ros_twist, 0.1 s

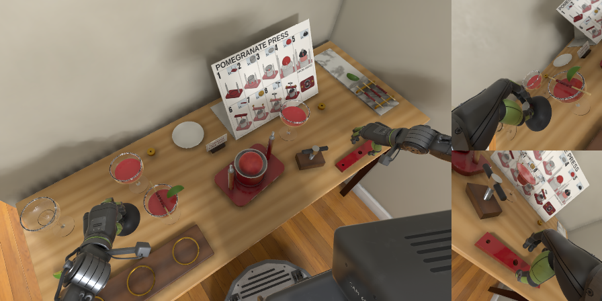R 420 -419 54, 6 -13 -99, 95 30 2, 50, tips 15 15 124, 24 79 126, 6 79 125, -10 40 66, -21 39 60. L 391 399 192, 26 -2 -96, -96 9 -26, 14, tips 15 -38 124, 24 -63 125, 6 -71 126, -10 -42 56, -22 -41 51. Base. Camera 96 190 915, 48 -15 -87, -33 -94 -2

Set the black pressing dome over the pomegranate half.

right_twist: {linear: {x: 0.000, y: -0.003, z: -0.002}, angular: {x: 0.00, y: 0.00, z: 0.00}}
right_gripper: {position: 0.050}
right_thumb: {thumb_x: 0.000, thumb_y: 0.000, thumb_z: 0.000}
right_index: {index_x: 0.000, index_y: 0.000, index_z: 0.000}
right_middle: {middle_x: 0.000, middle_y: 0.000, middle_z: 0.000}
right_ring: {ring_x: 0.000, ring_y: 0.000, ring_z: 0.000}
right_little: {little_x: 0.000, little_y: 0.000, little_z: 0.000}
left_twist: {linear: {x: 0.038, y: -0.189, z: 0.080}, angular: {x: 0.00, y: -0.02, z: -0.20}}
left_gripper: {position: 0.000}
left_thumb: {thumb_x: 0.000, thumb_y: 0.000, thumb_z: 0.000}
left_index: {index_x: 0.000, index_y: 0.000, index_z: 0.000}
left_middle: {middle_x: 0.000, middle_y: 0.000, middle_z: 0.000}
left_ring: {ring_x: 0.000, ring_y: 0.000, ring_z: 0.000}
left_little: {little_x: 0.000, little_y: 0.000, little_z: 0.000}
cmd_vel: {linear: {x: 0.000, y: 0.000}, angular: {z: 0.00}}
